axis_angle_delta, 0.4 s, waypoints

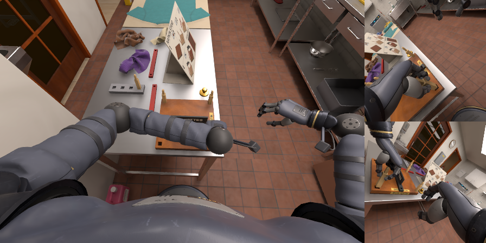R 449 -298 172, 25 33 -91, 55 73 42, 34, tips 15 22 125, 24 71 126, 6 72 125, -10 40 66, -21 39 60. L 373 -116 105, -4 -2 -100, -99 17 3, 11, tips 14 -34 124, 23 -59 125, 6 -62 125, -10 -43 56, -22 -42 51. Base. Head 5 60. Camera 117 6 675, 50 4 -87, 9 -100 0

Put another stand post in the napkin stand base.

right position: 0.0 0.0 0.0; thumb: 0.0 0.0 0.0; index: 0.0 0.1 0.0; ring: 0.0 0.0 -0.1; little: 0.0 0.0 0.0
left position: -0.1 0.0 -1.2; gripper: 0.0; thumb: -0.2 -0.7 -0.2; index: 0.0 0.0 0.0; middle: 0.0 0.8 -0.3; ring: 0.0 0.1 0.0; little: 0.0 0.0 0.0
base: 0.0 0.0 0.0
head: 0.1 0.0
